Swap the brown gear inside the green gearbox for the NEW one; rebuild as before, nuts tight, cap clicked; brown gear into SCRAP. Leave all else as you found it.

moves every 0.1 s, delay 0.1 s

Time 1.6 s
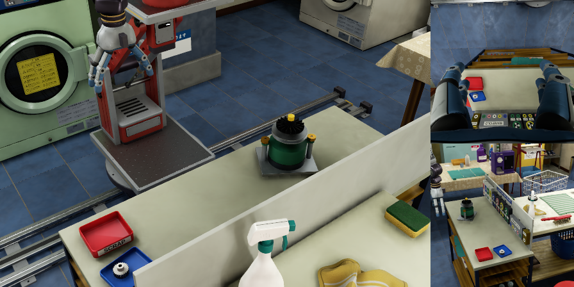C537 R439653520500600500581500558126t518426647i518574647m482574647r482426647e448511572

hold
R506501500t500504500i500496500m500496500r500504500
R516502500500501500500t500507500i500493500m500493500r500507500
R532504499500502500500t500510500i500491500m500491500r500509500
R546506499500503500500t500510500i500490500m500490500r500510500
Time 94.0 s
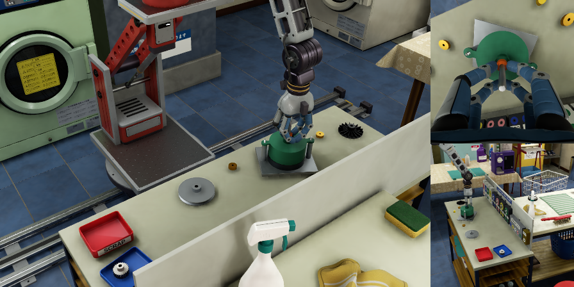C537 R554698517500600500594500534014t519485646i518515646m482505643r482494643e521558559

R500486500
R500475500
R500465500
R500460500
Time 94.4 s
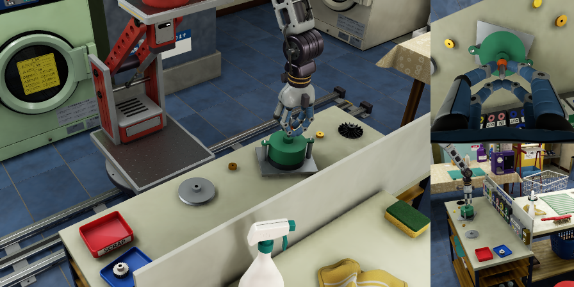C537 R555690517500600500594500534013t519485646i518515646m482505643r482494643e520553561

R499464498
R494478488
R487495475
R481511463
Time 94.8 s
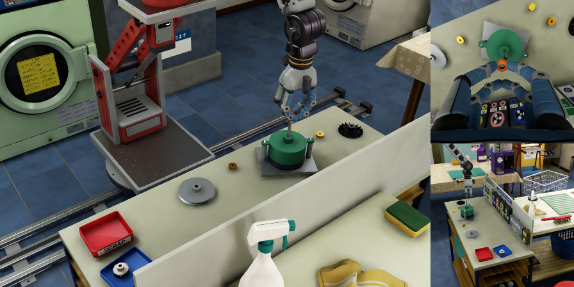C537 R553678513500600499594500534013t519485646i518515646m482505643r482494643e516543564

R477522456
R476530454
R477536456
R480542461
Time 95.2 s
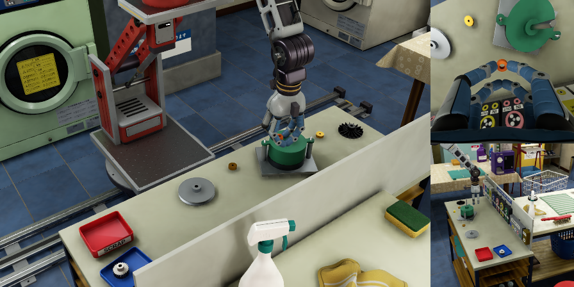C537 R543688495500600500594500534013t519485646i518515646m482505643r482494643e511555553

R483547466
R487551474
R491553482
R496545491
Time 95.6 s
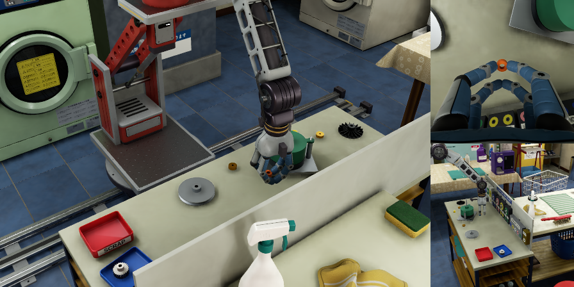C537 R537709482500600501594500534013t519485646i518515646m482505643r482494643e507578544

R499535497
R500522500
R500513500
R501505500
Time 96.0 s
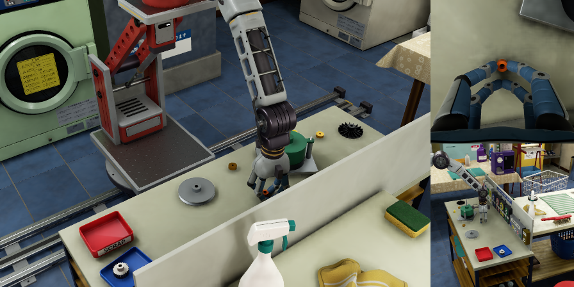C537 R536722480500600500594500534013t519485646i518515646m482505643r482494643e506594542

hold
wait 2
R500499500t500509496i500487495m500492496r500508496
Rt500499500i500499500m500499500r500501500
Ri500501500m500501500r500499500
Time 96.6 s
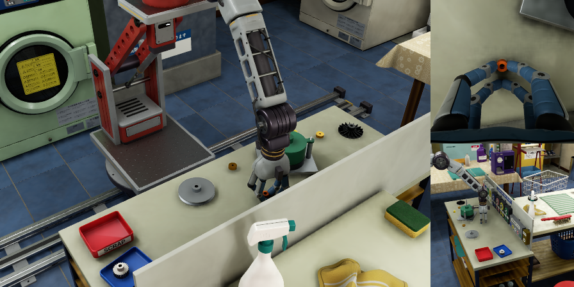C537 R536723480500600500594500534014t519485646i518515647m482505643r482494644e506595542

hold
Rt500500499i500501500m500501500r500500499
Rt500499500r500499500
Rt500495500i500504499m500505500r500495500
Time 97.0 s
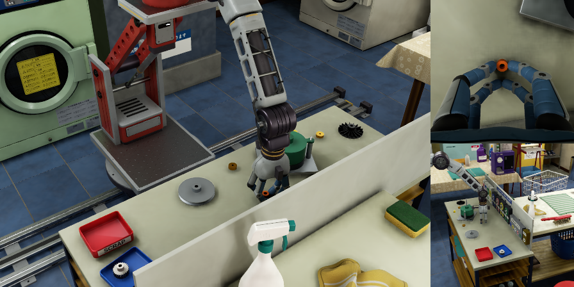C537 R536723480500600500594500534018t519483647i518517647m482507644r482492644e506595542

Rt500494500i500506499m500511501r500490501
Rt500496500i500504500m500512502r500489502
Rt500499500m500509502
R500498500m500506501r500495501
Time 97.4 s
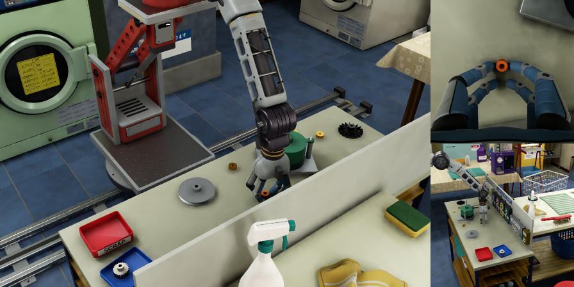C537 R536723480500600500594500534028t519478646i518522646m482516645r482484645e506595542

R500488501m500503501r500497501
R500475501t500498500i500501500m500504501r500496501
R503459506t500496500i500504500m500506501r500494501
R507447513
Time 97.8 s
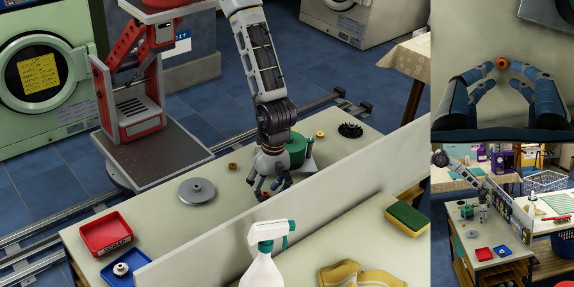C537 R536717480500600500594500534029t519478647i518522647m482521646r482479646e506589542

R512442523
R516446532501500500500
R521452541
R524458547
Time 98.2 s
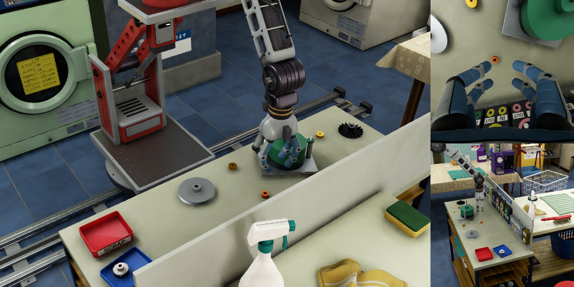C537 R541694489500600499594500534036t519474647i518526647m482526647r482474647e509564548

R526467550
R525476548
R519488538
R512497525
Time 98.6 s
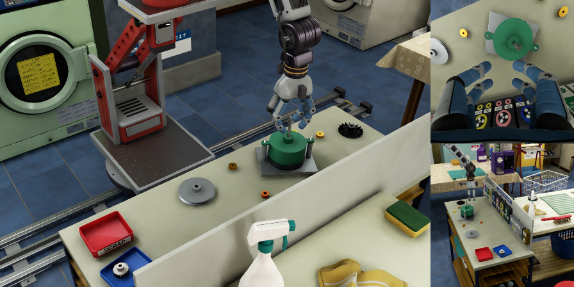C537 R551680510500600499594500534036t519474647i518526647m482526647r482474647e515546561

R506502512
hold
R500500500
hold
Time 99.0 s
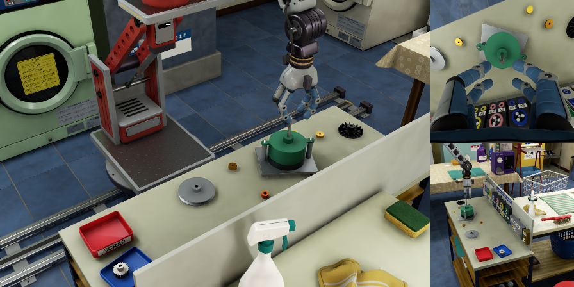C537 R554679517500600500594500534036t519474647i518526647m482526647r482474647e517543565

hold
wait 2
R500508500
R501518500
R501529500
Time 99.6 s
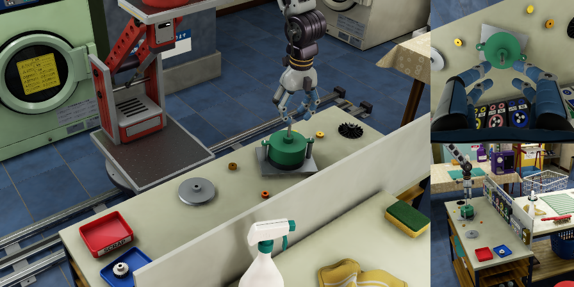C537 R554681517500600500594500534036t519474647i518526647m482526647r482474647e517544564

R500536500
R500538500
R500535500
R500525500
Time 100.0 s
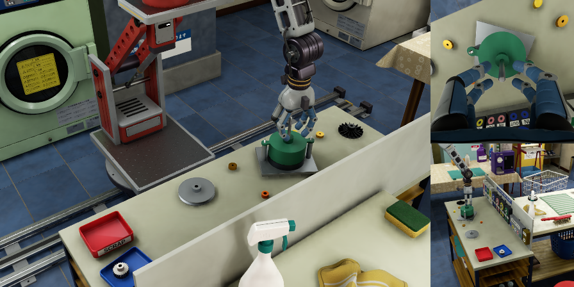C537 R555696517500600500594500534036t519474647i518526647m482526647r482474647e521555560

R500516500t500502500i500498500m500498500r500502500
R500506499t500505500i500494500m500494500r500506500
Rt500508500i500491500m500491500r500509500
Rt500505500i500495500m500494500r500506500
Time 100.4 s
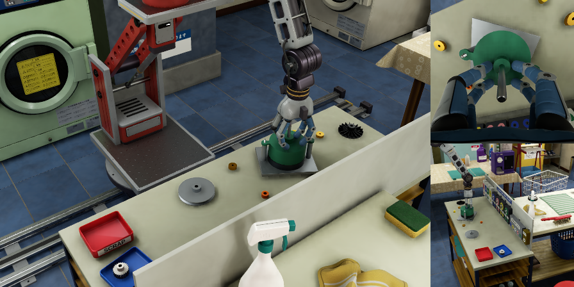C537 R555702517500600500594500534029t519478647i518523647m482523647r482477647e522561559

R500500500t499500500i500499500m500494500r500506500
Rt500506498i500490497m500492497r500508497
Rt500517493i500475489m500478490r500522490
Rt500527487i500463480m500468481r500532481
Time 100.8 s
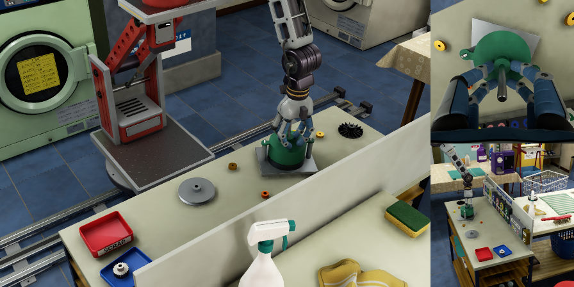C537 R555702517500600500594500534024t518480647i518520647m482513645r482487645e522561559

Rt500528486i500461478m500472483r500528483
Rt500529486i500460478
hold
R500498500
R500493500
R500485500
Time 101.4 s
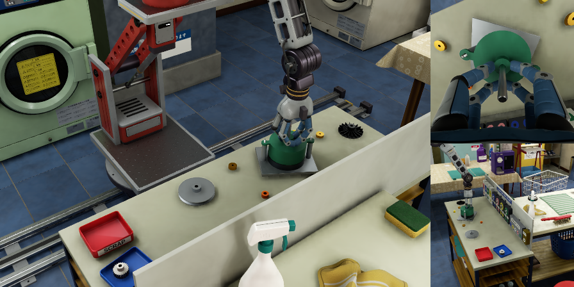C537 R554702517500600500594500534022t518482646i518520646m482505641r482495641e522561559

R500473500
R500461500
R500455500
R500454500
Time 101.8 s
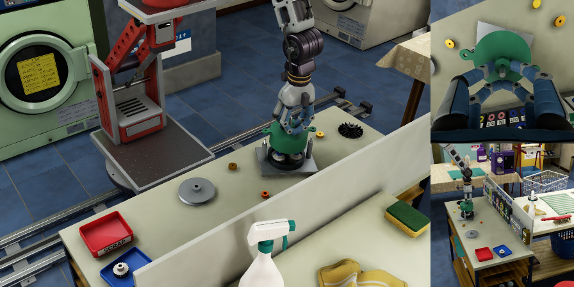C537 R554689517500600500594500534022t518482646i518520646m482505641r482495641e520552561

R500455501
R501455500
R505460501
R512468502
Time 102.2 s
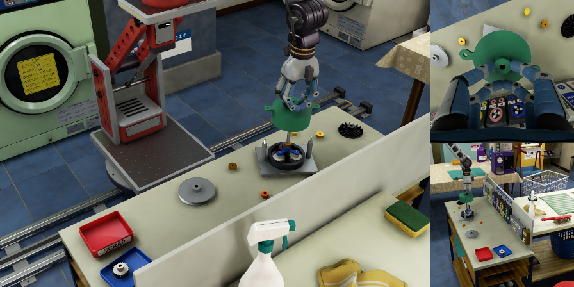C537 R555670517500600500594500534022t518482646i518520646m482505641r482495641e516539567

R529480506
R545492509
R556505510
R557517510
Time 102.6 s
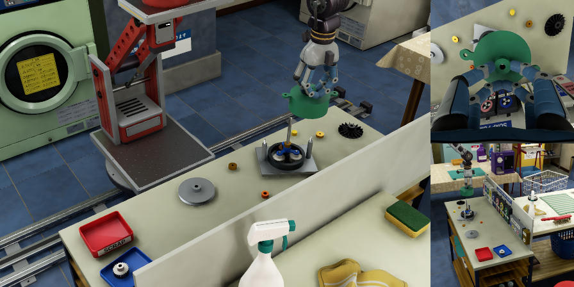C537 R569664519500600500594500534022t518482646i518520646m482505641r482495641e519537571

R552529509
R545538508
R537548506
R528554505
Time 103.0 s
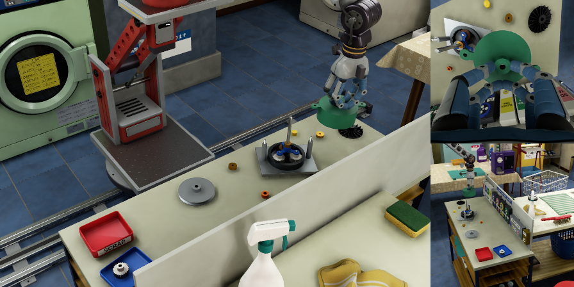C537 R590677523499600500594501534022t518482646i518520647m482505641r482495641e533554573

R518557503t500527487i499459477
R511556502
R505548500
R501536500
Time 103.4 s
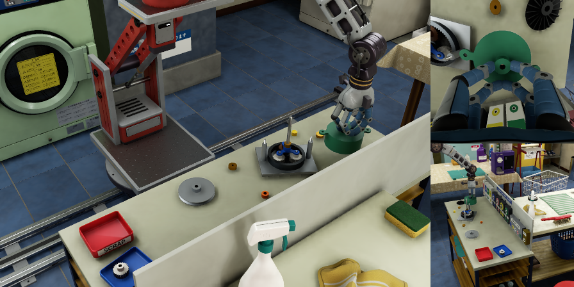C537 R598702525499600500594501534022t518482646i518520646m482505641r482495641e541577572

R500522500
R500512500
R500504500
hold
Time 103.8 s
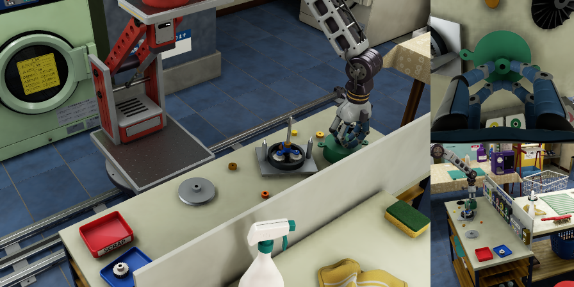C537 R598710525500600500594500534022t518482646i518519646m482505641r482495641e542587571

R499500500
hold
Rt500521491i499468485m500482490r500518490
Rt500507497i500488496m500493497r500507497
Rt500499500i500500501m500500501r500500501
R500499500i500501500m500501500r500499500
hold
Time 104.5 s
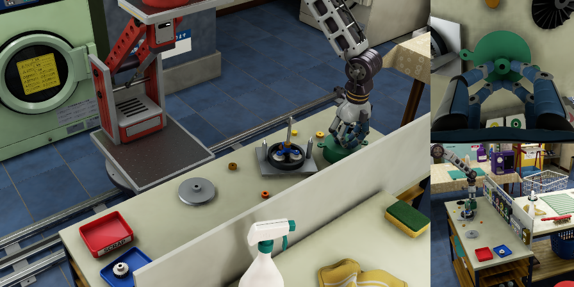C537 R598710525500600500594500534025t518480646i518521647m482507643r482494642e542587571

Rt500500499i500500499m500500499r500500499
Rt500498499i500502499m500502499r500498499
Rt500493500i500506500m500510502r500490502
R500500500i500506500m500515504r500485504
Rt500496501i500503500m500514504r500486504
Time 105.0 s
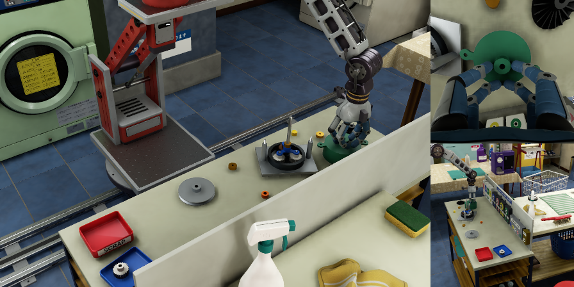C537 R598710525500600500594500534034t518475646i518525647m482512643r482488643e542587571

R500499500t500500501m500510503r500490503
R500490500t500501500i500499500r500494501
R499478500i500498500m500500501r500500501
R492463499t500504500i500495500m500497500r500503500
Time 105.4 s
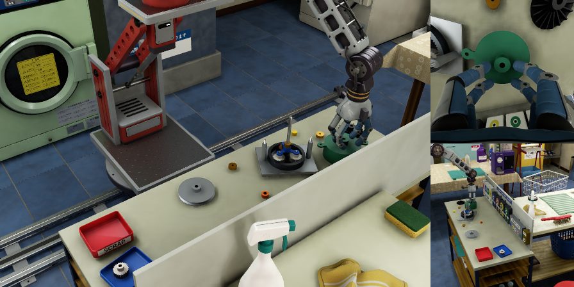C537 R598707525500600500594500534037t518474647i518527647m482525647r482475646e542585571

R482453497t500503499i500496499m500495499r500504499
R468452494t500513496i500483494m500483494r500517494
R456458492t500502500i500498500m500499500r500501500
R447466490t500505499i500493498m500493498r500507498
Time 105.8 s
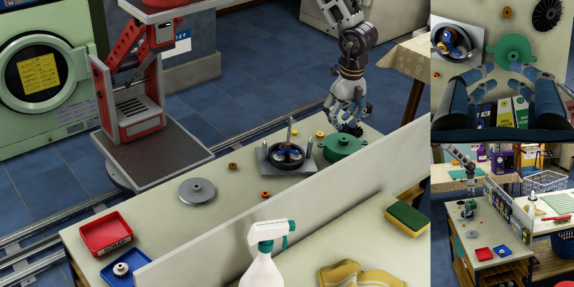C537 R588689523500600500594500534018t518482644i518516644m482514644r482485644e537566570

R444474489t500496502i500506503m500508503r500492503
R444483490
R447489491
R459497493
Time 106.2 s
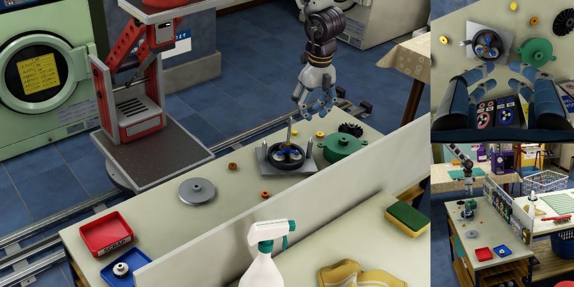C537 R564678519501600500594500534025t518479646i518520646m482520646r482480646e523547567

R474503495
R489504498i500501500
R497501499
hold
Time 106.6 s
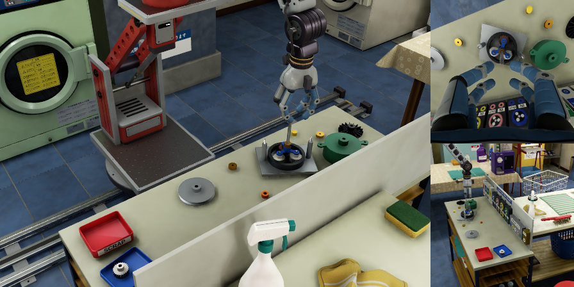C537 R555679517500600500594500534026t518479646i518521647m482521647r482478647e517543564

hold
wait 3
R500511500
R500523499501500500500
R500536499505500502500
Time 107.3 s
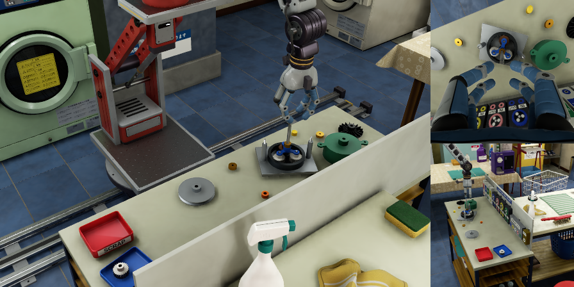C537 R555680517500600500594500534027t518479646i518522647m482521647r482478647e518544564

R501543498509500503500
R501547498512500504500
R500544499513500504500
R501534499509500503500
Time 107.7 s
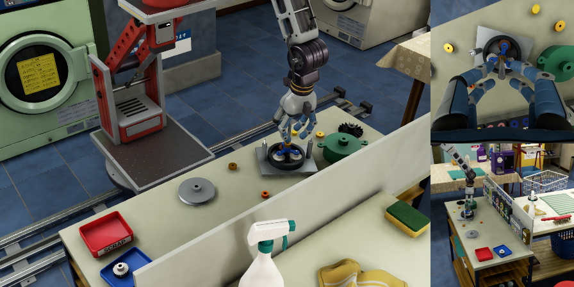C537 R555698516496599512594500534027t518479646i518522647m482521647r482478647e521562557

R501522500t500501500i500498500m500498500r500502500
R500509500t500505500i500495500m500494500r500505500
R500503500499499499500t500508500i500492500m500491500r500508500
Rt500507500i500493500m500495500
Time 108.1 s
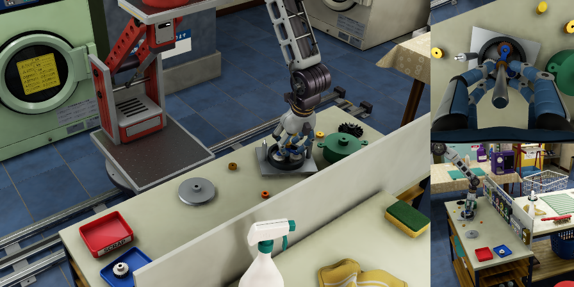C537 R555708517493598520594500534023t518480646i518520647m482519647r482480647e522575554

R500500500500501500500t500502500i500498500m500494500r500505500
Rt500499500i500500499r500505500
R500500500500500500500t500507497i500489496m500491496r500508497
Rt500514494i500480492m500484492r500516492
